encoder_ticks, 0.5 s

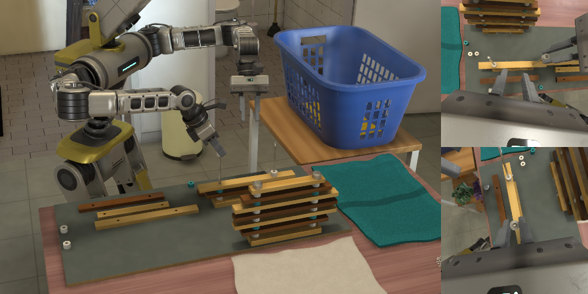R joints 114 48 -112 108 -84 51 15, 503 -128 197, 38 37 -85, 70 -72 0, 19. L joints 99 23 -84 83 -83 69 0, 539 -10 258, 27 -46 -85, -87 -50 0, 31. Torso joints 439. Base. Camera 1239 -1577 1112, -40 78 -49, 89 46 1
3346,2592,769,3275,1095,2623,2219,19,3173,2312,1096,2987,1100,2830,2054,31,439,0,0,2048

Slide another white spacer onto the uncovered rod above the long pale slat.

3266,2577,699,3280,974,2512,2275,13,3175,2312,1097,2987,1100,2831,2054,31,438,0,0,2048
